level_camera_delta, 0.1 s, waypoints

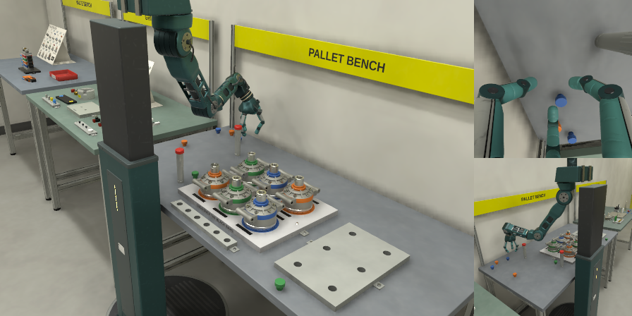R 71 707 1870, 0 100 0, -100 0 5, 56, tips 0 -36 152, 31 18 152, -31 18 152. Base. Camera 764, 1 41 91, 100 -2 0

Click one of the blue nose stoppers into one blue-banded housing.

R458518545500487500501t500499500i500500500m500500500 B500500500
